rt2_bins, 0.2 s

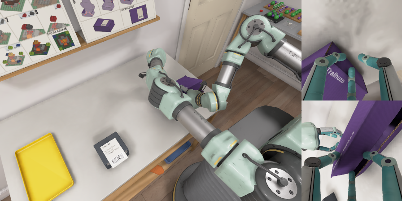R 490 41 924, 71 2 -70, -70 -1 -71, 62, tips 0 -41 147, 34 20 146, -32 19 147. L 656 52 871, 6 -17 -98, 100 2 5, 36, tips 0 26 146, 23 -11 146, -23 -13 147. Base. Camera 139 477 1624, 48 -35 -80, -56 -83 2

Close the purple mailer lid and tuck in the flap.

0 126 128 119 128 132 128 144 128 128 128 128 128 128 128 128 128 128 128 128 128 128 128 186 128 128 128 128 128 128 128 128 128 128 128 128
